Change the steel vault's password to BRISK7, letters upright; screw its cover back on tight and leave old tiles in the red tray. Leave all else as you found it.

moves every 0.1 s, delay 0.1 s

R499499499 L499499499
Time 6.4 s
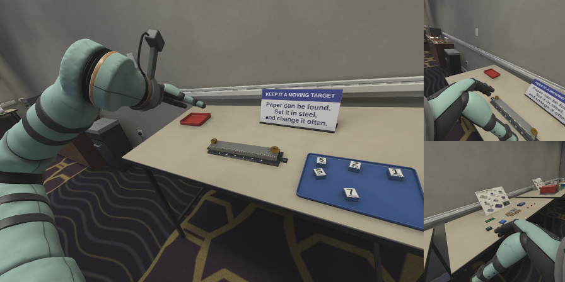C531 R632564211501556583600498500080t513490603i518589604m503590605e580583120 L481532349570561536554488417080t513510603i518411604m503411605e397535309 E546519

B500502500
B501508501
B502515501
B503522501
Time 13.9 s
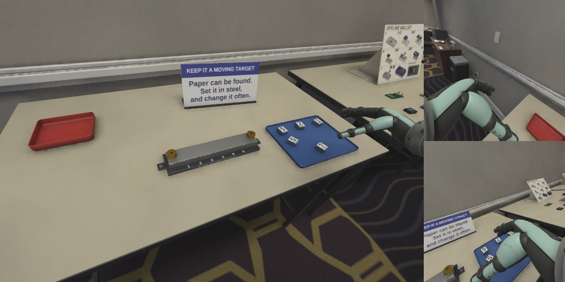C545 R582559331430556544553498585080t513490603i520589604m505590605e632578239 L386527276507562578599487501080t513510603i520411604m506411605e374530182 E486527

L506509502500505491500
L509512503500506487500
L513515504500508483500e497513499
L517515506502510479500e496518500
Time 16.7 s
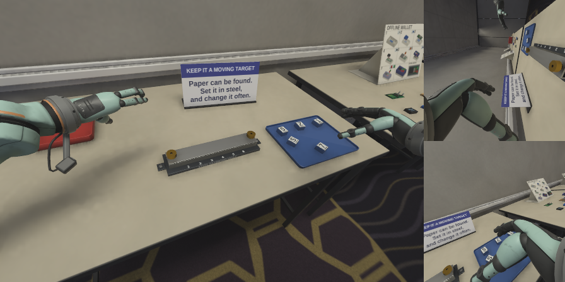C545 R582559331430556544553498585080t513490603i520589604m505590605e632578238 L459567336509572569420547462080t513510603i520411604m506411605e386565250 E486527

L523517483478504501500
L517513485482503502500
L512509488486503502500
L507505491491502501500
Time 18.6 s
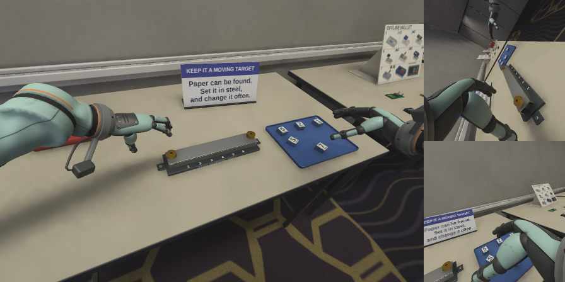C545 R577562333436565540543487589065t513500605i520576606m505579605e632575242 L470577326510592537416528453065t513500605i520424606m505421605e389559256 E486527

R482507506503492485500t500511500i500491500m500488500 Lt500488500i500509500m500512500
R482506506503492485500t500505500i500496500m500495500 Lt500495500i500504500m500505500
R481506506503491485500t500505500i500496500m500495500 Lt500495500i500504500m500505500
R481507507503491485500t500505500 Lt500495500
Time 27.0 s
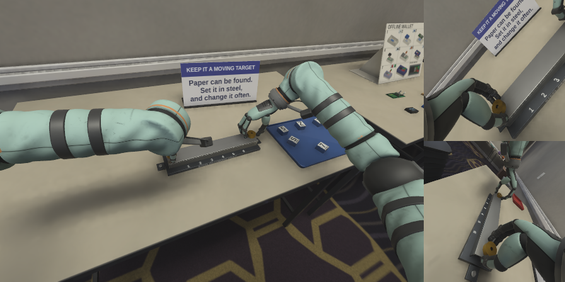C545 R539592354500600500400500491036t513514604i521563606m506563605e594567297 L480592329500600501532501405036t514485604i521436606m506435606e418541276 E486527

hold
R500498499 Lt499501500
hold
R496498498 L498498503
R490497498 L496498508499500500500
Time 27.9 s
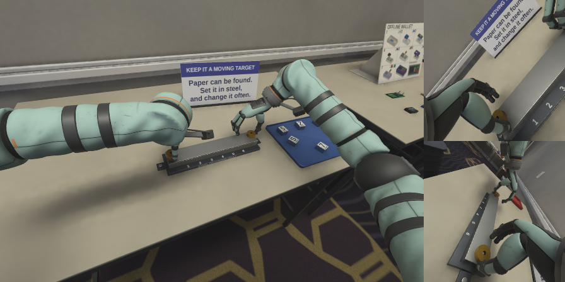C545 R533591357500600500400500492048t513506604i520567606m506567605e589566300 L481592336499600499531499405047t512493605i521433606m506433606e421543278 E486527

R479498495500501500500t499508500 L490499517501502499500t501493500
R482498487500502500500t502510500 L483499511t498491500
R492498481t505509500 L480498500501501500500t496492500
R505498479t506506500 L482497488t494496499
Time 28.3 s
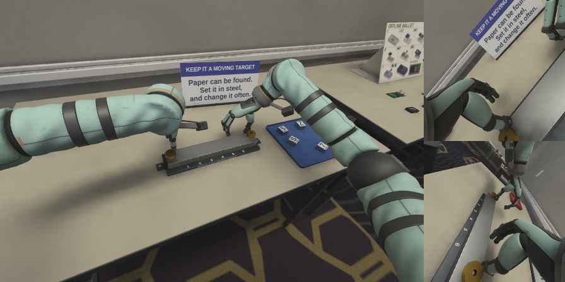C545 R527591353500600500400500494040t511514604i520567606m506567605e589567299 L476592340500600500529500404039t514486605i521433606m506433606e419544276 E486527

R515497486500501500500t503500500 L492497481500502500500t498500500
R520498496500502500500t501497500 L502498479t499503500
R518499506 L510499484500501500500t501505500
R513499513500501500500t497493501 L515499491500501500500
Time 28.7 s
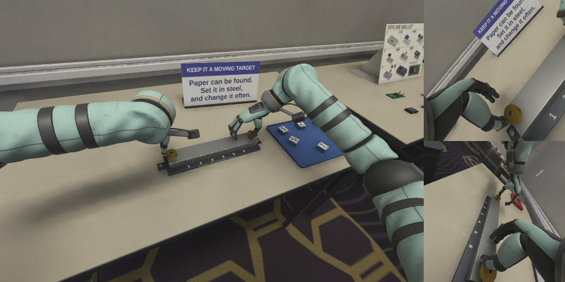C545 R535591352500600500400500496038t518516604i520567606m506567605e596568297 L476592333500600500527500404040t509486604i521433606m506433606e415543276 E486527

R505499516500501500500t495493501 L517499499t503505500
R497500517500501500500t491494500 L516499507500501500500t505503501
R488500513500501500500t490499500 L510499514500502500500t506500501
R480498505t492503499 L500498519t506496501
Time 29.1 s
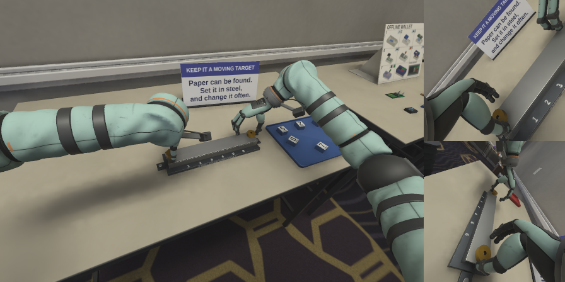C545 R533591358499600500400499497048t512506605i520567606m506567605e590566299 L481592336500600500525500403049t512495605i521433606m506433606e420544278 E486527

R479497496500501499500t496505500 L491498517500501500500t504493500
R482497487t500507500 L484498511t500491500
R492498482501502500500t503506500 L481498501501501500500t497491500
R504498480t506505500 L482498490t494494500
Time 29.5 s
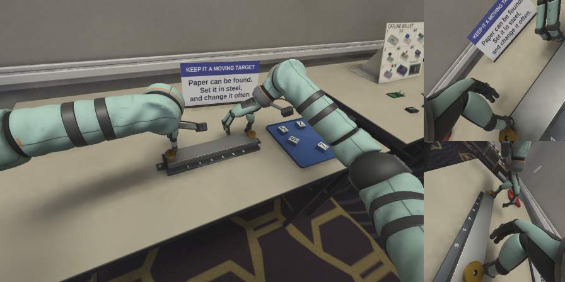C545 R527591352500600501400500499039t506515604i520567606m506567605e590567299 L475592340500600500524500403038t519484605i521433606m506433606e418545276 E486527

R513498485t507502500 L489498482500502500500t493498499
R520498494499502501500t507497501 L500498478500502500500t493503499
R520499504t506494501 L510499482t495506500
R516500512500501500500t502491501 L516499489500501500500t498508501
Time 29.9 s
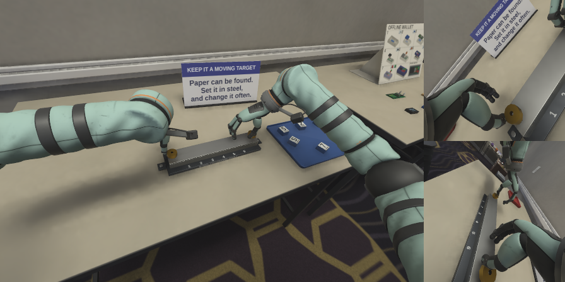C545 R533591351500600500400500501034t517520604i520567606m506567605e597568296 L476592334500600500522500402036t510482603i521433606m506433606e415544275 E486527

R508499517500501500500t498490501 L518499498t501507501
R499499518500501500500t493491501 L516499507500501500500t504505501
R490500514500501500500t492496500 L510499514500502500500t506502500
R482500507501501499500t491502500 L501499519t507498500
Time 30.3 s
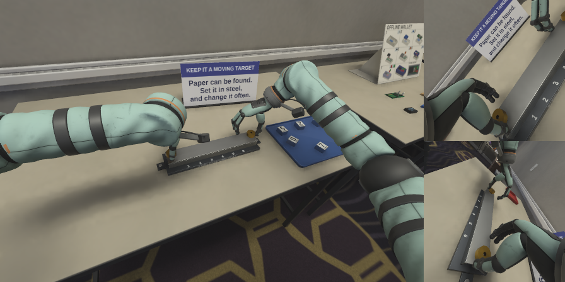C545 R532591358500600500400500503052t516502604i520567606m506567605e591566299 L481592337500600500519500402050t511497604i521433606m506433606e419545277 E486527

R479498498501501500500t492507500 L492498518t505493500
R480497489500501500500t495512500 L484498513501501500500t502490500
R488498482500501500500t501514500 L480498503t498489500
R500498479500502500500t508512500 L480498491500501500500t494492500
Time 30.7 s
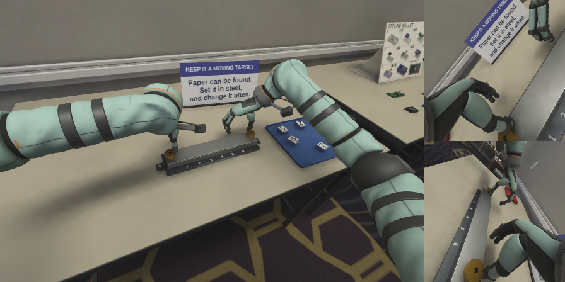C545 R526591354500600500400500504043t503511603i520567606m506567605e590567298 L477592340500600500518500402040t520486604i521433606m506433606e417545276 E486527

R513498483t510506500 L488498482500502500500t492498500
R520498493500502501500t509501501 L499498478t492502500
R520498503t506497501 L509499482500502500500t495505501
R516499511500501500500t503494501 L515499489t498507501
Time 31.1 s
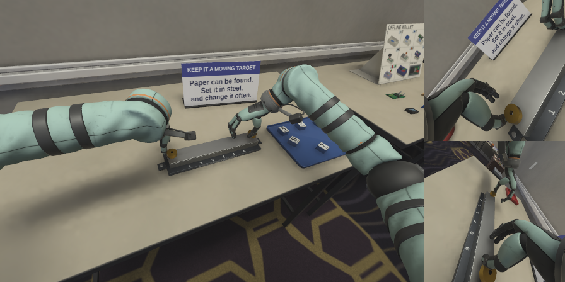C545 R534591352500600500400500507032t519522603i520567606m506567605e597567296 L477592333500600500516500401038t508484604i521433606m506433606e413545275 E486527

R509500516500501500500t499490501 L517499498500501500500t501506501
R500500518500501500500t493490501 L516499506500501500500t504505500
R491500515500501500500t491492501 L511499513500501500500t506502500
R482500510500501500500t489500501 L503499520500501500500t507498500
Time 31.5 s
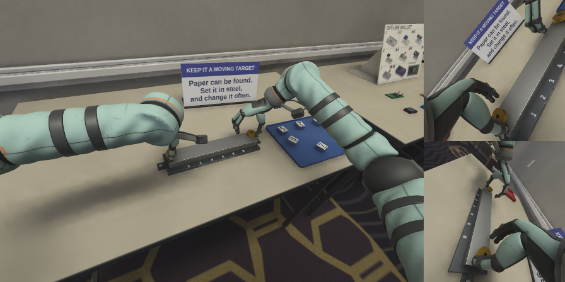C545 R533591358500600500400500509051t521503604i520567606m506567605e592566299 L482592336500600500514500401048t509494604i521433606m506433606e418546277 E486527

R478499500501501500500t490507501 L493499520t506494500
R478499490501501500500t491514500 L484498515501501500500t502491500
R487498483t498517500 L480497503t499491500
R499497478500502500500t506516500 L480497491501501500500t495494500
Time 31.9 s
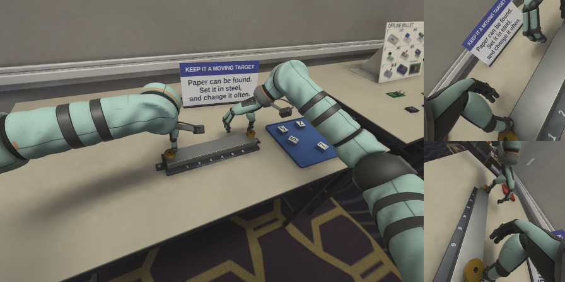C545 R527591355500600500400500509044t502510604i520567606m506567605e591567298 L478591340500600500513500401040t519486604i521433606m506433606e417546275 E486527

R512497482t509509500 L487498482500502500500t494498500
R520498491500502500500t509502501 L498498478500502500500t494502500
R520499502t506498501 L508499482t496505501
R516500510500501500500t503492502 L514499488500501500500t499507501
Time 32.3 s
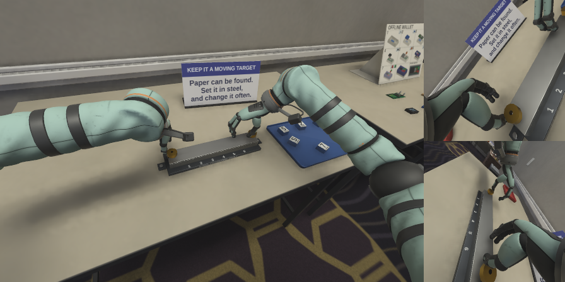C545 R534590352500600500401500512029t518525603i520567606m506567605e598567296 L477591333500600500510500401037t509484604i521433606m506433606e413546275 E486527

R510501516500501500500t499488502 L517499496t502507501
R502500519500501500500t493486502 L517499505500501500500t504505500
R493500517500501500500t487486501 L513499514500501500500t505503500
R486501512500501500500t480490501 L505499520500501500500t506499500
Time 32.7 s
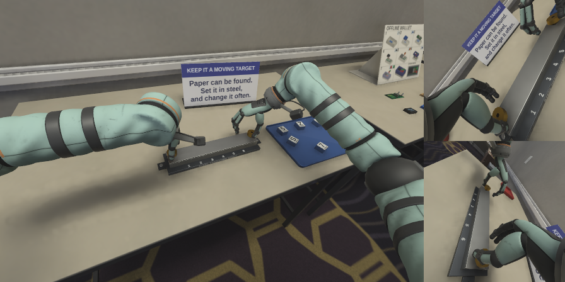C544 R533591359500600500401500515053t528501604i520567606m506567605e593566299 L482591337500600500509500400049t511495604i521433606m506433606e417547278 E486527

R481501504500501500500t478502500 L495499520500501500500t505495500
R478499495t482512500 L486499516500501500500t502492500
R483498485501501500500t490518499 L480499505500501499500t499491500
R495497478t502517500 L478498492501501499500t496493500
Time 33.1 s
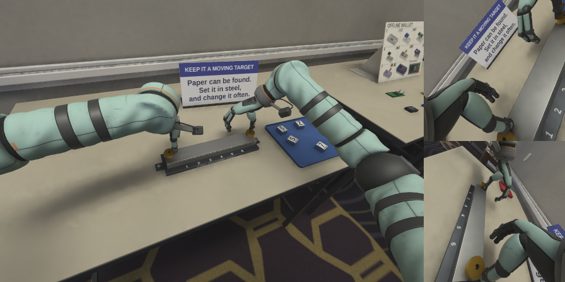C545 R527591354501600500401501516045t498509602i520567606m506567605e592566297 L477591340500600499507499400039t519485604i521433606m506433606e417547275 E486527

R509497480t509512500 L485497482501502500500t494497500
R519498489500502501500t510505501 L497497477t494502500e489497495
R521499500t510498502 L508498481t496505500
R519500510499502500500t507491503 L514499488500501501500t498504500
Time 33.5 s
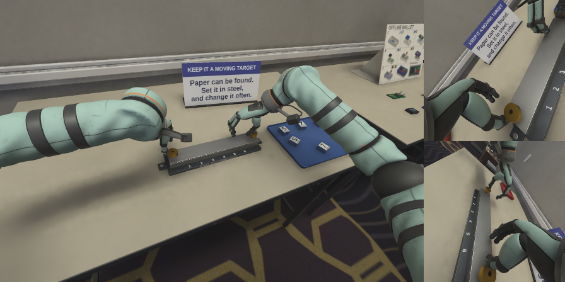C545 R534590353500600500402500518027t515527601i520567606m506567605e599567295 L477591334500600500505500400040t510486604i521433606m506433606e412546275 E486527

R512501516t503486503 L516499497500502500500t500504500
R503502519500501500500t496483503 L516499505t501502500
R494502517501501500500t492482502 L511499513499501500500t502501500
R486502513501501499500t485485502 L505500519t502498500
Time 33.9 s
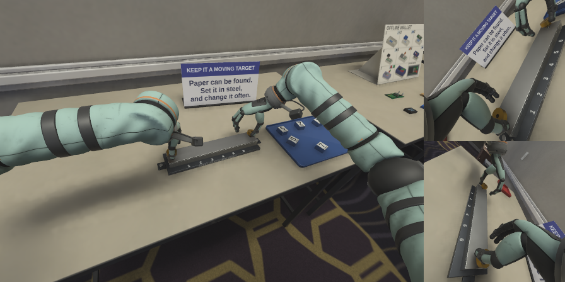C544 R533590358499600500402500520040t532514603i520567606m506567605e595566299 L483591336500600500503500400046t512493604i521433606m506433606e417546277 E486527

R483503506500501499500t478490501 L496500520500501500500t501495500
R483503498500501500500t474497501 L487500518501502500500t498493500
R490502490t473505501 L482500507t495495500
R500501484501500500500t475509500e510508493 L480499494500501500500
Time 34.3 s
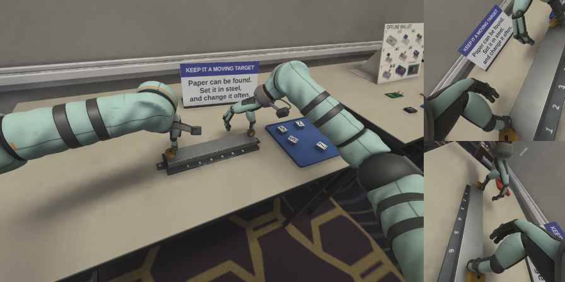C545 R527590356501600499403501523053t523501604i520567606m506567605e592566299 L479591342500600500502500400038t515485604i521433606m506433606e416547276 E486527

R511499486t478510499 L486499485500502500500t496501500
R519499492501500501500t483508498 L496498480t498503500
R521499501 L506498481t500503500
R518500509500500500500 L513499486500501500500
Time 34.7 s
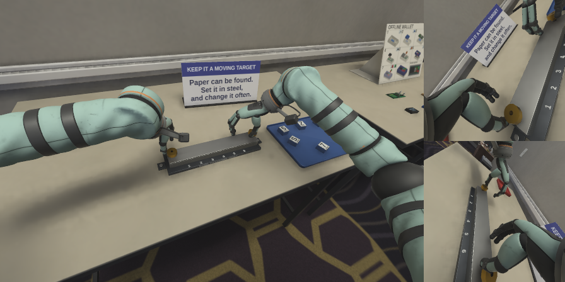C545 R533590352500600500403500524038t512515604i520567606m506567605e600567295 L477591334500600500500500400040t511487604i521433606m506433606e411547274 E486527

R515501511 L511499490t502502500
R513501506t487499498 L505501491t503500500
R508500500t501500500 L501500491
R504497496t510499502 L499498492t501500500
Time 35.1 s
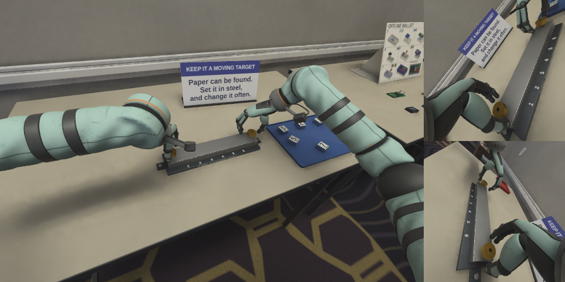C545 R538591354500600500403500524042t502512603i520567606m506567605e600567293 L480591329500600500499500400042t513488604i521433606m506433606e411546273 E486527

Rt512499502
R500498498t509500501
hold
hold
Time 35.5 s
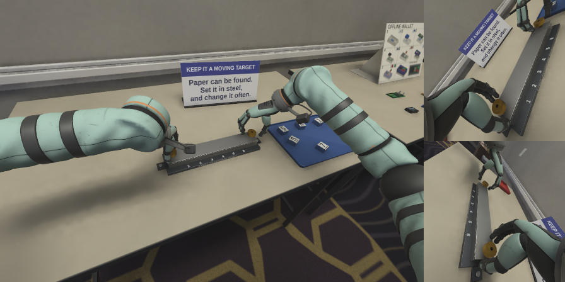C545 R539590354500600500403500524042t512512605i520567606m506567605e601567293 L479591329500600500499500400042t513488604i521433606m506433606e411546273 E486527

hold
hold
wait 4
Rt500505500i500495500m500495500 Lt500495500i499506499m500506499
hold
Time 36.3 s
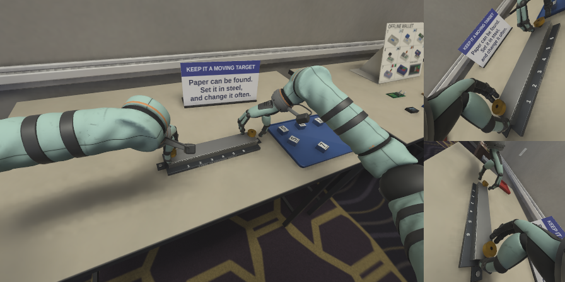C545 R539590354500600500403500524040t513513605i520566606m506566605e601567293 L479591329500600500499500400040t513488604i520434606m506435606e411546273 E486527

Rt500505500i500494500m500495500 Li500506500m500506500
Rt500504500i500494500m500495500 Lt499496500i500504500m500505500
Rt500504500i500494500m500495500 Lt499496500i500504500m500505500
Rt500504500i500494500m500495500 Li500505500m500505500
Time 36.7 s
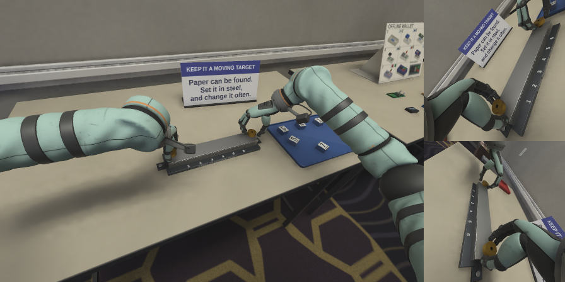C545 R539590354500600500403500524026t513519605i520557606m506558605e601567293 L479591329500600500499500400027t513482604i520442605m506443605e411546273 E486527

Rt500504500i500494500m500495500 Lt500496500i500504500m500505500
Rt500505500i500494500m500495500 Lt500496500i500505500m500503500
Rt500501500i500498500m500499500 Lt500496500i500499500m500499500
Rt500507498i499495498m500497498 Li500502499m500503499
Rt501514496i498492497m499494497 Lt501490497i499506498m499506497
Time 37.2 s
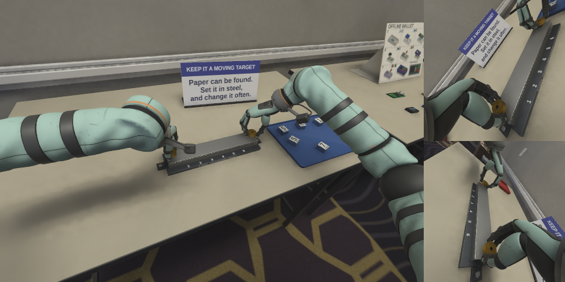C545 R539590354500600500403500524021t513521605i521554606m506555605e601567293 L480591329500600500499500400022t512479605i520443605m506444606e411546273 E486527

Rt502519494i498490496m499492496 Lt502484495i499510497m499510496
R500498499500494500500 L499498499500494500500t502484495
R500498499500483500500t501518495i498489497m500492497 L499498498500483500500m500510497
R500498499500475500500t500517495 L500498498500475500500t500490498i499506499m500507498
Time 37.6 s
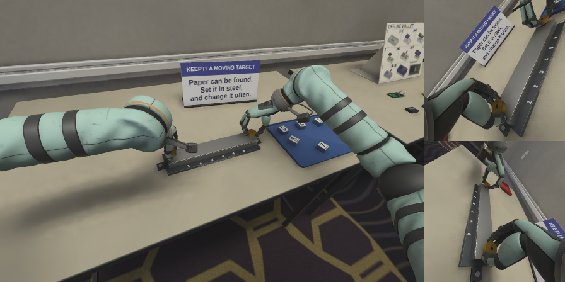C545 R539591354500600500401500512020t515522604i520555606m505555605e599567294 L479591329500600500511500401020t514478604i521445605m505445605e413545274 E486527

R500498499500473500500t499517495 L500498499500473500500t500489497i498507498
R499498498500473500500 L500498498500473500500t500487496m500508497
R499498497501472500500t496516495i499486496m500494498 L500498498500473500500t500488497i499506499m500507498
R500496497501476500500 L500496498500477501500m500506498
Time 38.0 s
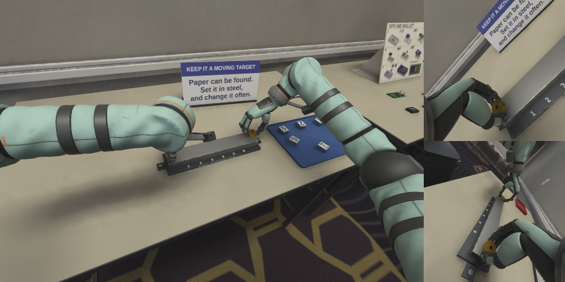C545 R539590354499600500404499471019t518523604i519556606m504552604e590564299 L480591329500600499550499413020t513479604i520445605m506446605e423538277 E486527

R500492496500484499500 L500492498500484501500
R500489497500489499500t492516495 L500490498501489500500
R500487496500490500500 L499489497501491500500
R500486496501492500500 L500490497500493500500
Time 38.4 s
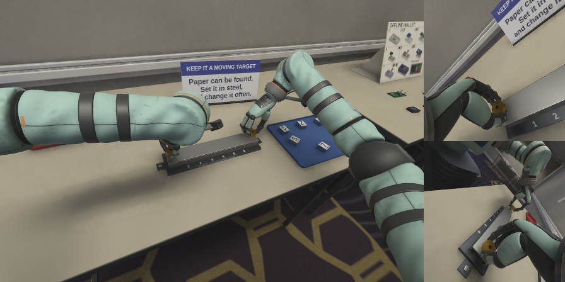C545 R539587354499600500413499451018t511524604i522555606m504555605e585560302 L479588329500600500568500426020t513479604i520445605m506445605e428532278 E486527

R500492497 L500495497500497500500
Rt501510498i497491497m501494498 L499498500m499507497
Rt504509498 Lt501486496i499507498m499508497
Lt501484496m499509497
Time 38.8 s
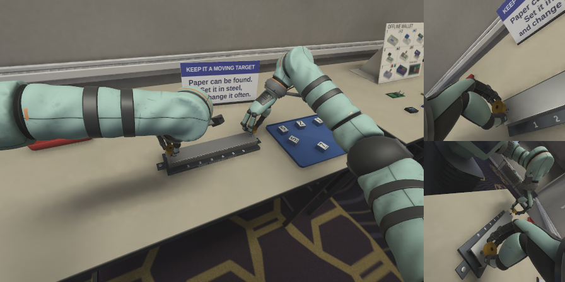C545 R539587354500600500414500450019t508522604i521554606m505554605e584559303 L479587329500600500569500427020t513479604i520446605m505446605e429532278 E486527

Rt505512497i498492497 Lt501483495i498508497
hold
R499497496 L500498497m500509496
hold
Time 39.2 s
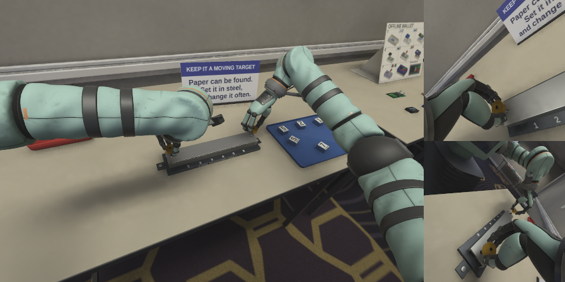C545 R539587354500600500414500450019t510522604i520554606m505554605e585559303 L480587329500600500568500427020t512478604i520446605m505446606e429532278 E486527

hold
hold
R496498503500504500500t504510498i499493498m500498499 L498498504500504500500t501487497i499505499m500506498
R493498508500509500500t504508498i499494498 L496498510500509500500t501490498i500504499m500505498
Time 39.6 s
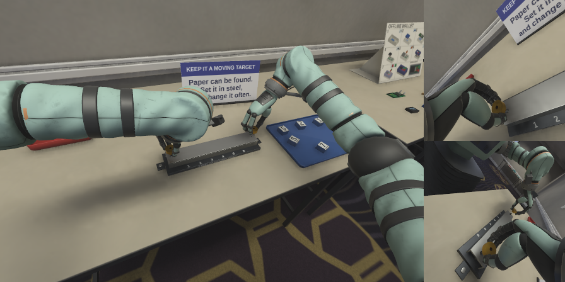C545 R538587355500600500412500452020t510522604i521554606m505554605e584559303 L479587330500600500567500425020t512479604i520446605m505446605e429532278 E486527

R490498513500514500500t504507499m500499500 L494498515500514499500t500492498i500503499m500504498
R488498517500517500500t503506499i498495499 L494499519500517499500t500493498i500503499
R487500517500518500500t502506499 L494501520501518500500t500494499m500504499
R488502517501519500500 L494503520501519500500i499502500m500503499
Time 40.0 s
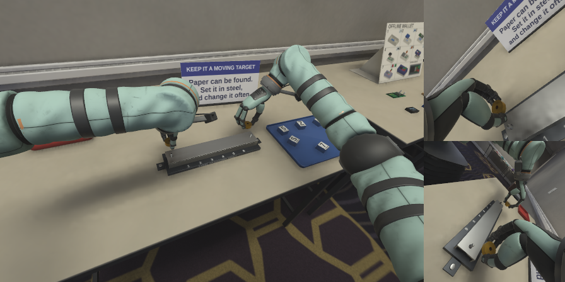C545 R533588363500600499403500478021t513521605i520555606m505554605e580559304 L477588339500600499544499410021t512480604i520445605m506445605e424539278 E486527

R488507516501519500500 L494508519501519500500t500495499
R489512516501518500500 L494513518501518500500
R490515514500517500500t501505499m501500500 L495516517500517499500
R491516512500515500500 L495517515500515499500t500495499i500502499
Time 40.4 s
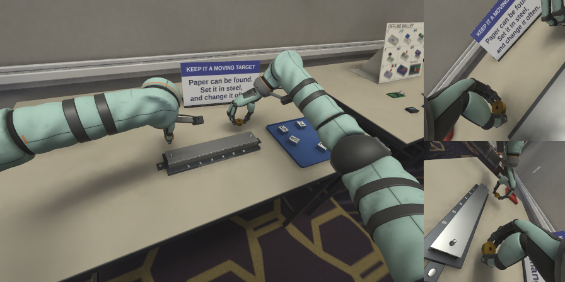C545 R529593370500600499400500501021t513521605i520555606m505554605e576561305 L475593347500600499521499402022t512480604i520445606m506445605e421548277 E486527

R494517507501510500500 L497517509501510500500t500496499
R496515502501506500500t501504499i500496499 L499516503501505500500t500497500i500501500m500502500
R499508499t500501500i500499500 L500509500t500499500m500501500
R500502498t500499500i500501500m500501500 Lt500501500i500499500m500499500
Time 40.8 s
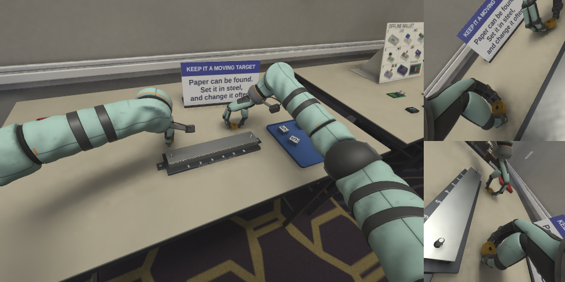C545 R527599372500600499401500512022t512520605i520555606m506554605e576564304 L474600350500600500512500401023t512481605i520445606m506445606e420553277 E486527

Rt500499500i499502500 L499499498i500498500m500499500
Rt500498500i499502500m500502500 Lt500502500i500497500m500498500
Rt500497500i500503500m500503500 Lt500502500i500497500m500497500
Rt500495500i500507500m500507500 L500498499500501500500t500505500i500493500m500493500
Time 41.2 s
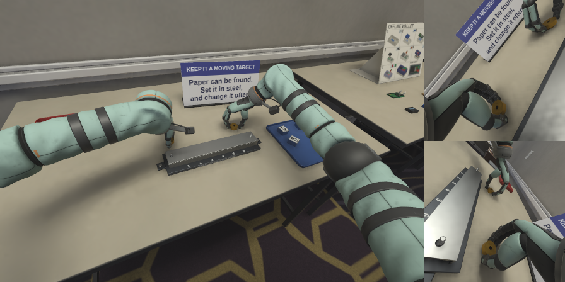C545 R527600372500600499401500512026t512518605i520557606m506556605e576565304 L474601350500600500512500401027t512482605i520442605m506443606e420553277 E486527

Rt500492500i500510499m500510500 Lt501507500i500491500m500490500
Rt500495500 Lt501505500
hold
Ri500501500
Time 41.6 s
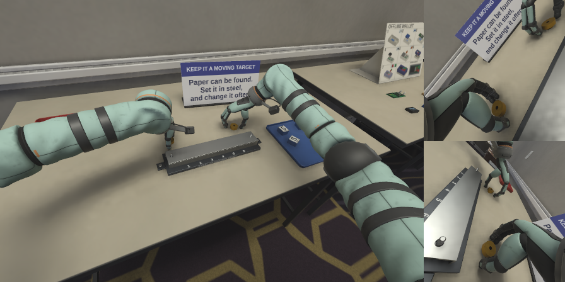C545 R527600372500600500401500512042t512512605i520567605m506566605e576565304 L474600350500600500511500401042t513488605i520434605m506433606e420553277 E486527

hold
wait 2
R499486498 L499493498
R500475497500501500500t500498500i500502500m499503500 L499487498
R501468494498505501500t500492500i500508500m499508500 L499481498
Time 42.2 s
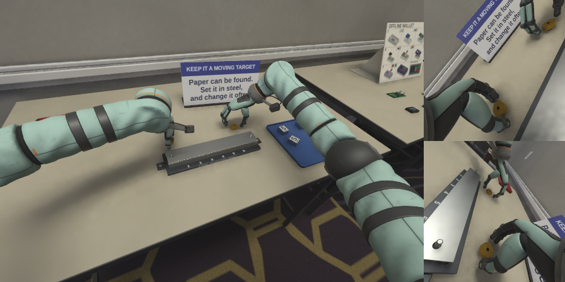C545 R527593372500600499401500513044t512511605i520568605m505568605e576562305 L474597350500600500511500401042t513488605i520433605m506433606e420552277 E486527

R502468492497510503500t500488500i500512500m500512500 L500478497500499499500t500502500i500498500m500498500
R504478490496514504500 L502475494501498497500t500507500i500492500m500493500
R504489488494516504500 L504475490502496494500t500512500i500488500m500488500
R504495487494516504500 L505481487502495492500t500510500
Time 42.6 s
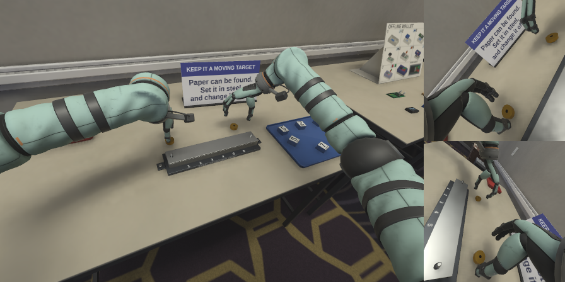C545 R528585368493600493406496535066t512500605i520579605m506578606e584561303 L476587347506600502515501401059t513496605i520424606m506425606e418547276 E486527

R503498487494516505500 L505488486502495492500
R503498488494516505500 L505493485502494491500
R504498488494516505500 L506496484502494491500
R504498487494516505500 L506498484502494491500
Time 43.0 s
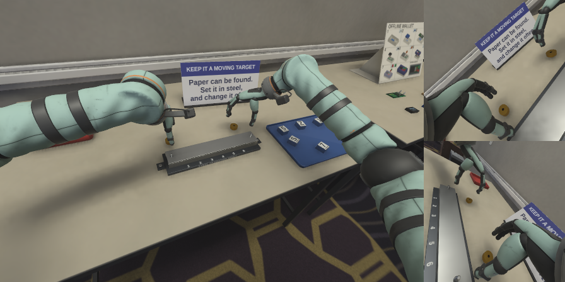C545 R530585363485598487416494554066t512500605i520579605m506579605e594563298 L479585342518598506523502403066t513500605i520421606m506421606e413547274 E486527

R504498488494517504500 L506499485502494491500
R504498488494516504500 L505499485502494491500
R504498487494516505500 L505499484502494491500e493503496
R504498487494516505500 L506501485502495491500
